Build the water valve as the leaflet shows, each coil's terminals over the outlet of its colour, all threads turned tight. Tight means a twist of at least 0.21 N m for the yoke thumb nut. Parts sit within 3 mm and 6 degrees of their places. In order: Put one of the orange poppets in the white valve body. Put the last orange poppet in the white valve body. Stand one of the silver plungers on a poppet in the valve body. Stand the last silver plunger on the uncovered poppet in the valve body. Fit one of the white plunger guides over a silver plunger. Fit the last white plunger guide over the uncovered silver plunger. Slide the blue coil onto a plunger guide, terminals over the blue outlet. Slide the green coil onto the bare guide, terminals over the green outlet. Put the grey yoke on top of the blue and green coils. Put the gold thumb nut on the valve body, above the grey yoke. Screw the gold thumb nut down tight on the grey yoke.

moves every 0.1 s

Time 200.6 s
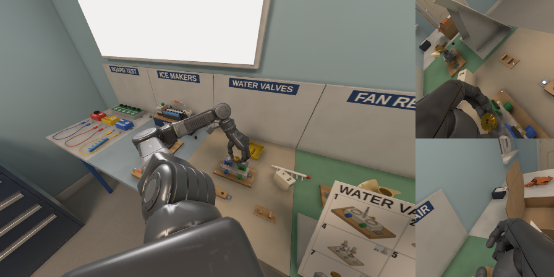C538 R639561288526557578595500468019t517523606i517571608m506543574r490540566l479539559e601572189 L530618364500600500416500554031t516477624i525432625m507430625r490458556l478459551e443583347 E572538

L500499499500443501500r500503505l501503504
L500498499500443500500r500501506l501501505e481518474
L500499499500445500500
L501499499500446500500i500499500r500500504l500500503
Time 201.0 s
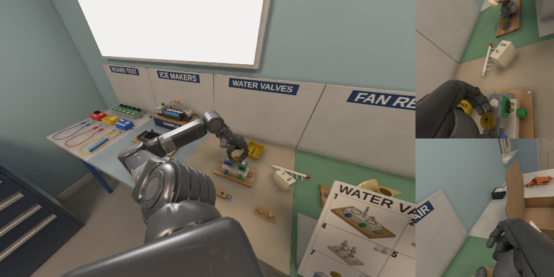C538 R639561288527557578595500468019t517523606i517571608m506543574r490540566l479539559e601572190 L529618364499600499403499476031t516477624i524431625m507430625r490460563l479461557e435590337 E572538

L501499499501446500500
L501499499501445500500r500500502l500500502
L501499499500444500500
L501499500500451500500
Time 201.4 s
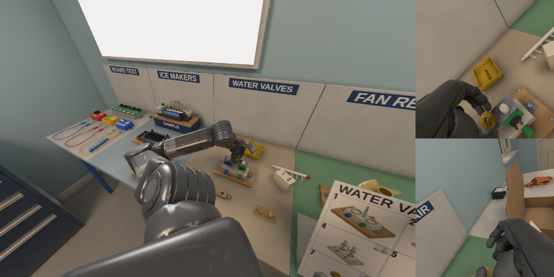C538 R639561288527557578595500468019t517523606i517571608m506543574r490540566l479539559e601572190 L529618363500600499440500420032t516477624i524430625m507430625r490460565l478461559e440591341 E572538

L501498501501471501500t499500501
hold
hold
hold
